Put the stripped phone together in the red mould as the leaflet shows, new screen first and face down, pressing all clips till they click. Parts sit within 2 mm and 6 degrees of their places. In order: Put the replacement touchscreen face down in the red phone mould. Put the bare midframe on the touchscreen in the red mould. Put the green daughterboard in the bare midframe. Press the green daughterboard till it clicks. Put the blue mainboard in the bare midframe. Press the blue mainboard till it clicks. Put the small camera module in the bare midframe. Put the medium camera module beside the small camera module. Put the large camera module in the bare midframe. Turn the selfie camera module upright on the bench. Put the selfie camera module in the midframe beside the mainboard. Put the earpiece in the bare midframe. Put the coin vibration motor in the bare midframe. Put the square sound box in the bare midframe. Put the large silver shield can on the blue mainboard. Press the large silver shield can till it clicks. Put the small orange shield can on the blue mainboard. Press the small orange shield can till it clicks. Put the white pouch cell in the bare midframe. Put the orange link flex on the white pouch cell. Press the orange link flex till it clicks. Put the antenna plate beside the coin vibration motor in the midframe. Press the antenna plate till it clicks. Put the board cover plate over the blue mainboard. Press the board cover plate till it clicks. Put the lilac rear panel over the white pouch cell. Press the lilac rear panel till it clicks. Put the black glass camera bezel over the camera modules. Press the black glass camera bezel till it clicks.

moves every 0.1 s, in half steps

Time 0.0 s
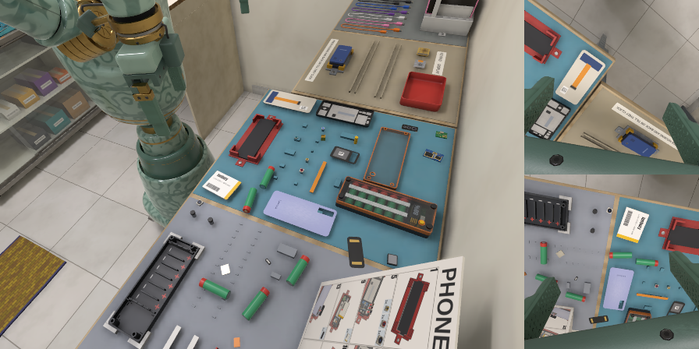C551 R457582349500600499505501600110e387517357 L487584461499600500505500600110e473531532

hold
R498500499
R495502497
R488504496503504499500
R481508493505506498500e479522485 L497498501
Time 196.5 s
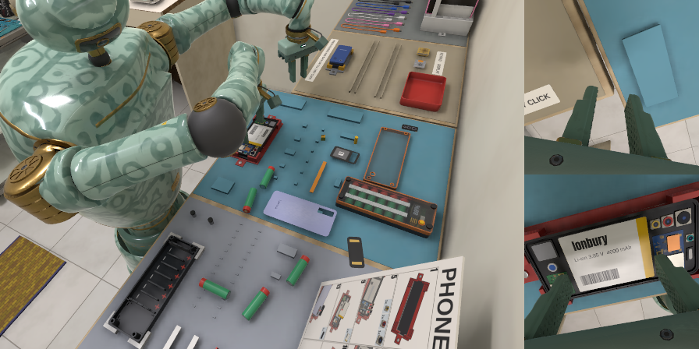C551 R486649404497600500454498411083e479581335 L520640451499600500414500448029e473599505

R499458484 L506500409498436499500
R498458461 L507500394499426497500
R498470429501500498500 L509500390501420498500
R497484404 L510498388498418499500
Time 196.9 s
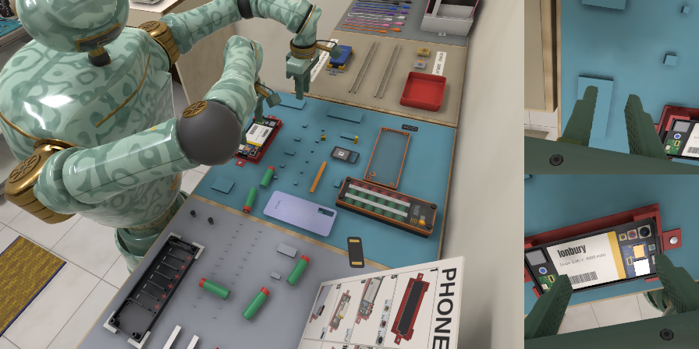C551 R485642394498600500454499411083e478576326 L522640429500600501454500411029e485595492

R495492394 L509498386498418499500
R494494392498500499500e482486399 L506498386498418499500
R495494390 L508498387499418497500
R495494390498500499500 L508500387498418499500
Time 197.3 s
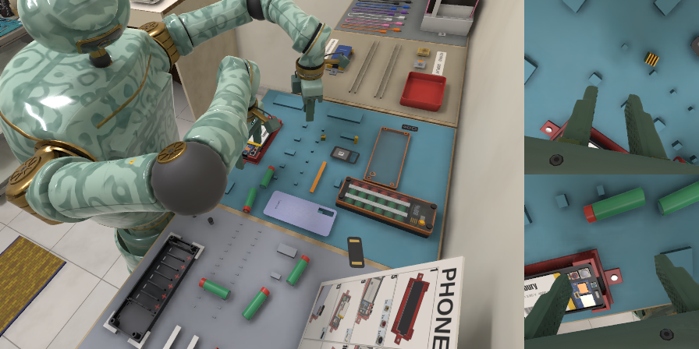C551 R484640371499600500454500411083e474574304 L524640406500600501512501401029e495589474

R497496391 L508500387498420499500e527462399
R495498390498500499500 L507500389498420499500
R495498390 L507498389499418497500
R496498393498500499500 L506502391498420499500
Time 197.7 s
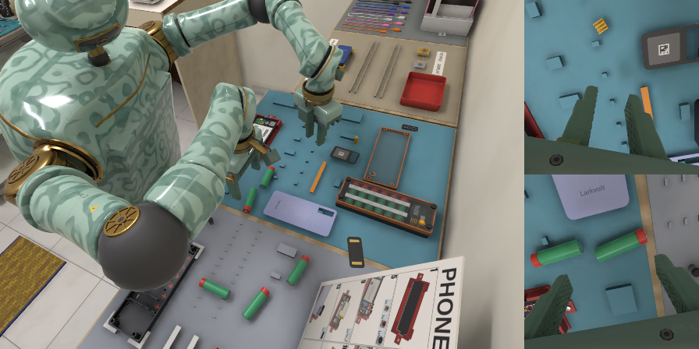C551 R483640348500600500454500411083e465576282 L526640382499600501566501424029e500582451

R497498395 L507502394498424499500
R496498411 L505510415498438499500
R496500433 L503520445498460499500
R498500459498500499500 L502522474498480499500
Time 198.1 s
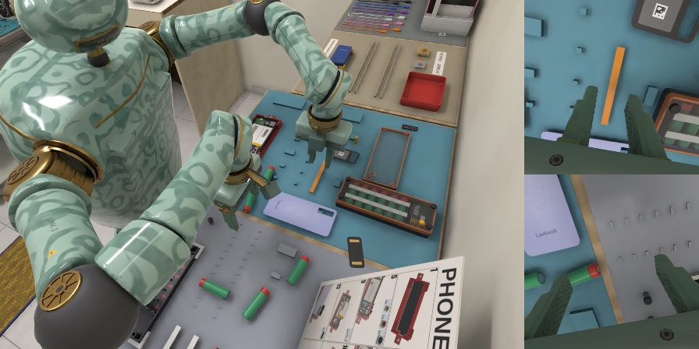C551 R482640333500600501454501411083e453579267 L527642367499600501588501453029e499581433

L501512494498492499500
L500502500
R497498501
hold
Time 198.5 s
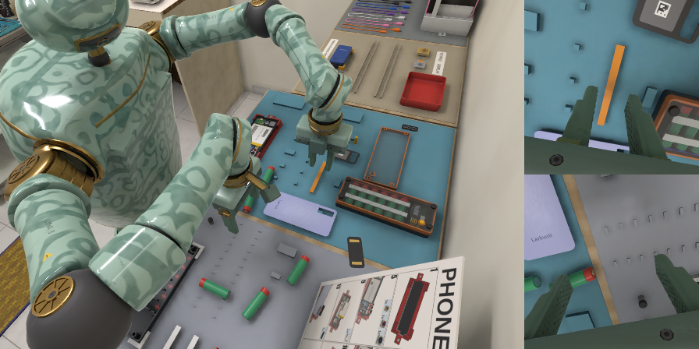C551 R482640330500600500454500411083e451579266 L527644366500600500590500456029e499582432

L502502505
L505508516
L508514524
L508514524
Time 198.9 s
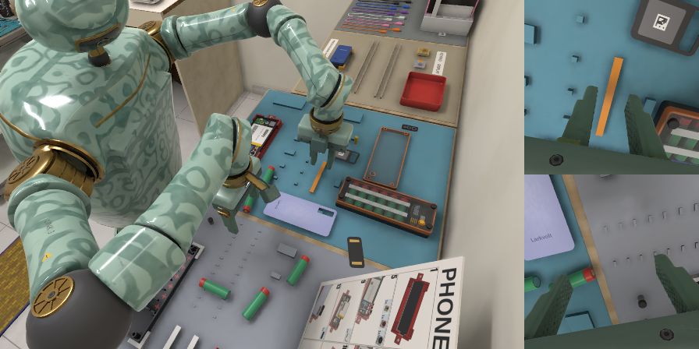C551 R482640330500600500454500411083e451579266 L528646369499600500590500456029e500583434

L505510516
L503504508
L499500502
hold
hold
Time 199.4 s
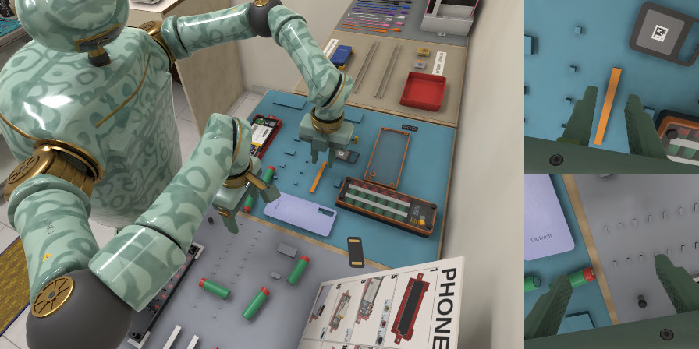C551 R482640330500600500454500411083e451579266 L529647371500600500590500456029e500584436

L495492493
L492486485
L489482481
L490484484
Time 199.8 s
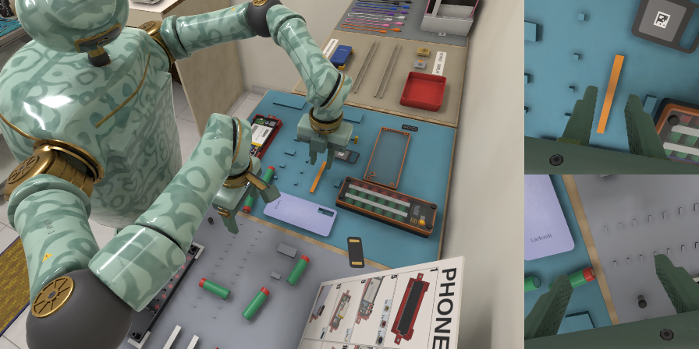C551 R482640330500600500454500411083e451579266 L528645368500600500590500456029e500583434

L496490491
hold
hold
hold
L501514507
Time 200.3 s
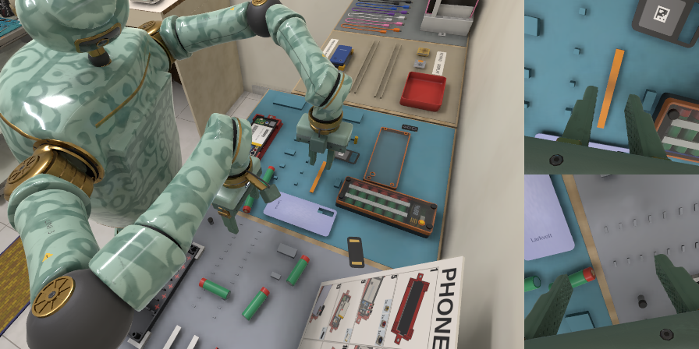C551 R482640330500600500454500411083e451579266 L527644367500600500590500456029e499582433

L504530513
L507538517
L506536514
L502528510e503508504
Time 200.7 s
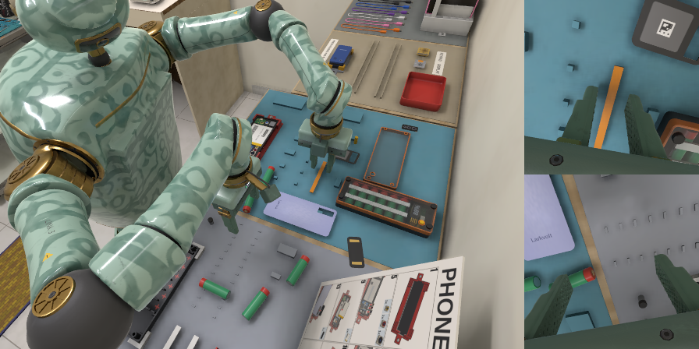C551 R482640330500600500454500411083e451579266 L529651370499600500590500456029e501586435

L500518504e502506501
Le500502500
L499502502
hold
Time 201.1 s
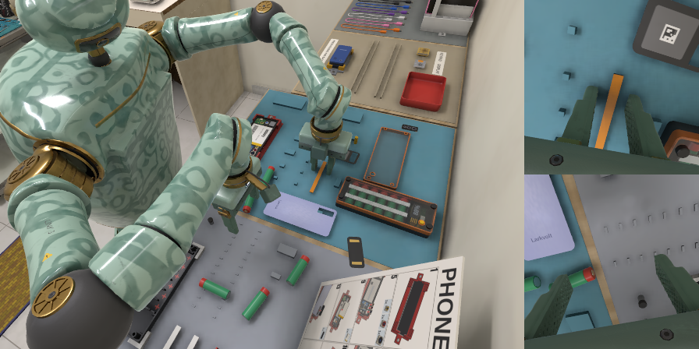C551 R482640330500600500454500411083e451579266 L529654370500600500590500456029e501587435

L498500499500500500478
R500500500
hold
hold
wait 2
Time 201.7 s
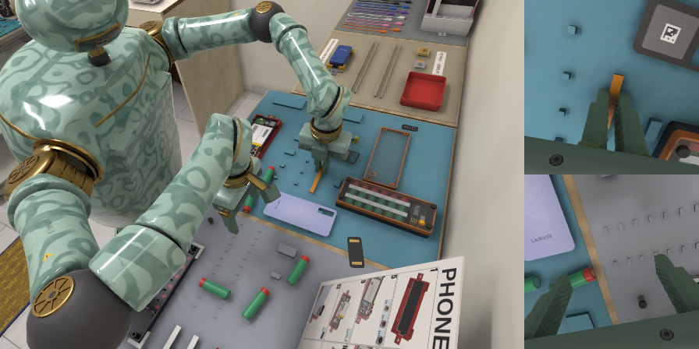C551 R482640330500600500454500411083e451579266 L529654370499600500590500456008e501587435

R524500492500494500497 L499474502
R553500484500490500500 L498450504
R580502475500486500500 L491438509
R599504469501482498500 L478440518
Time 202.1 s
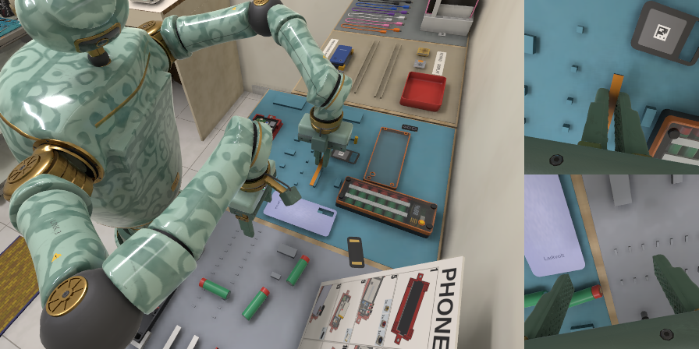C551 R492640327500600500460500408080e454582267 L528646371500600500590500456008e500582437

R609506466501478498500 L455458540
R614504466499478497500 L431482561
R614504466499478497500 L417498575500500500500
R614504466499480497500 L413502579e482476589
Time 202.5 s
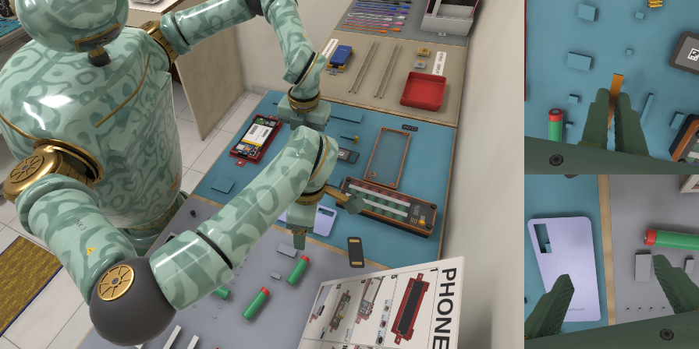C551 R513641321499600500473500404080e461588273 L518641380500600500590500456008e498576452

R612506465499480497500e546518555 L411502578e477478585
R606506469499480497500 L411502578e474482581
R580510475499484497500 L414502577
R554516482499490497500 L415504574501502503500
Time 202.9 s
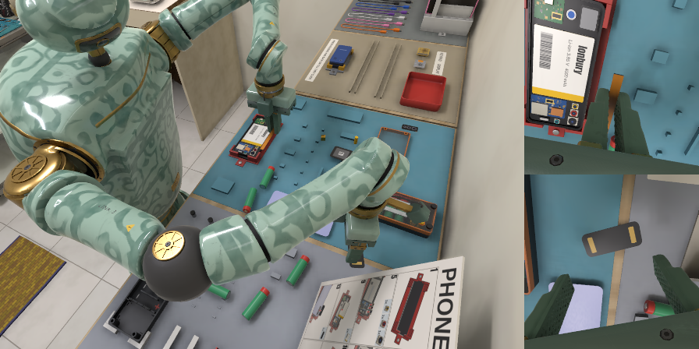C551 R535642314499600501487500401080e471592285 L500641397501600500590499456008e493572469

R528512489 L432512559
L451520544
L469528525
L483532512
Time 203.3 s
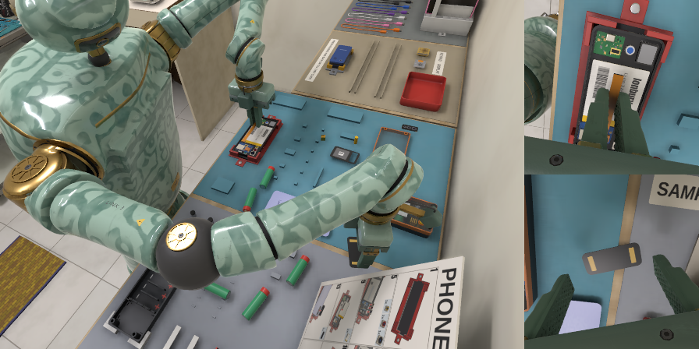C551 R540644312500600500490500401080e472593288 L487644408500600500590500456008e489574478

L494522504
hold
hold
hold
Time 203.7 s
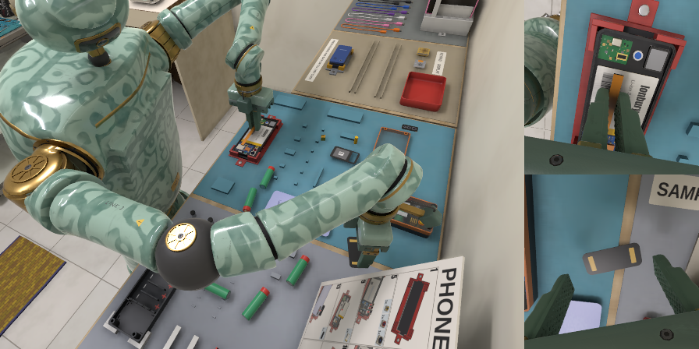C551 R540644312500600500490500401080e472593288 L486648409500600500590501456008e490575478

L504502511
L508506520498498499500
L508510520
L505510512
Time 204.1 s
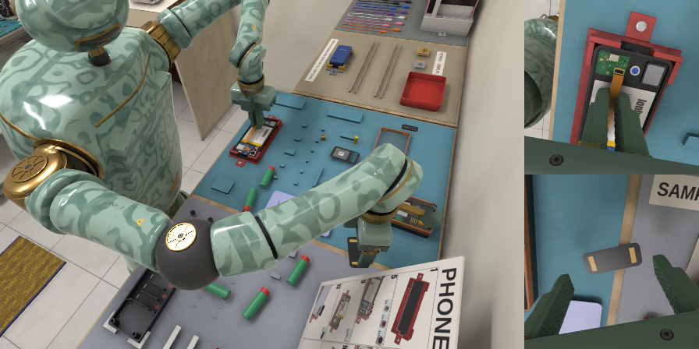C551 R540644312500600500490500401080e472593288 L487650412500600499590500456008e488577482

hold
L500502500500500500504
hold
hold
hold
